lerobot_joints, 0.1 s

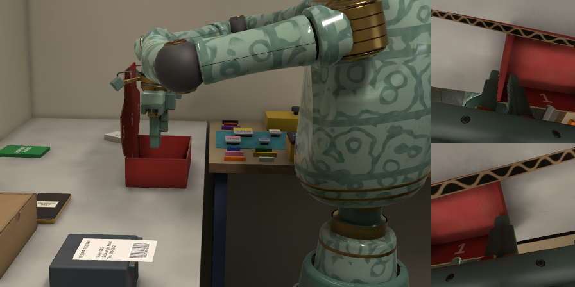R joints 83 42 -86 100 111 -104 85, 491 -200 894, 0 0 -100, 9 -100 0, 0. L joints 84 15 -85 92 113 -111 115, 470 23 912, 0 0 -100, 5 -100 0, 15. Torso joints 311. Base. Camera 205 1373 1260, 9 -96 -25, -99 -10 2
{"right_j1.pos": 83.4, "right_j2.pos": 42.0, "right_j3.pos": -86.1, "right_j4.pos": 100.2, "right_j5.pos": 110.5, "right_j6.pos": -103.7, "right_j7.pos": 85.4, "right_grip.pos": 0, "left_j1.pos": 84.3, "left_j2.pos": 15.4, "left_j3.pos": -85.1, "left_j4.pos": 91.9, "left_j5.pos": 112.9, "left_j6.pos": -111.3, "left_j7.pos": 114.6, "left_grip.pos": 14, "t1.pos": 311.5, "forward.pos": 0.0, "left.pos": 0.0, "turn_left.pos": 0.0}

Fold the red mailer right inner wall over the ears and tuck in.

{"right_j1.pos": 83.0, "right_j2.pos": 41.7, "right_j3.pos": -86.2, "right_j4.pos": 99.8, "right_j5.pos": 110.0, "right_j6.pos": -103.4, "right_j7.pos": 85.3, "right_grip.pos": 0, "left_j1.pos": 83.4, "left_j2.pos": 18.9, "left_j3.pos": -82.7, "left_j4.pos": 95.7, "left_j5.pos": 112.9, "left_j6.pos": -112.8, "left_j7.pos": 101.7, "left_grip.pos": 28, "t1.pos": 311.5, "forward.pos": -0.1, "left.pos": -0.1, "turn_left.pos": 0.0}
